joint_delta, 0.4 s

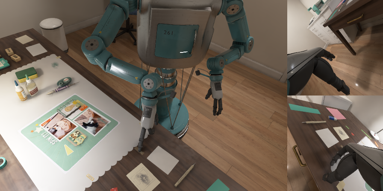R joints 71 30 -81 93 39 -77 92, 554 -123 765, -13 20 -97, 91 -37 -19, 77, tips 19 5 125, 21 45 120, 2 148 108. L joints -6 37 -36 132 -15 -76 62, 330 207 695, 0 0 -100, -98 -18 0, 96, tips 15 12 123, 21 -106 124, 4 -106 125. Torso joints 243. Camera 1095 -197 1498, -72 4 -69, 1 100 4

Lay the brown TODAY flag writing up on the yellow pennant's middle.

R490480490541488462546499t500500500i500500500m506498501 L500500500501501499500500
